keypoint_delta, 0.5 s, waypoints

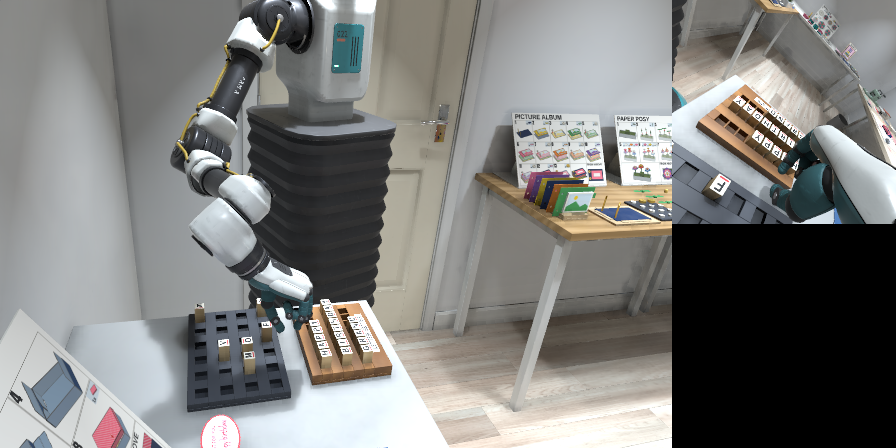R -45 508 690, 6 100 -5, 96 -4 27, 5, tips 15 32 123, 16 62 125, 6 43 73, -10 40 65, -21 39 59. Base. Camera 578, 3 41 91, 100 -7 0

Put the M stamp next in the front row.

R441516450491501513501500516t500496501i499504501m501500501r500499501l500500501 B500500500
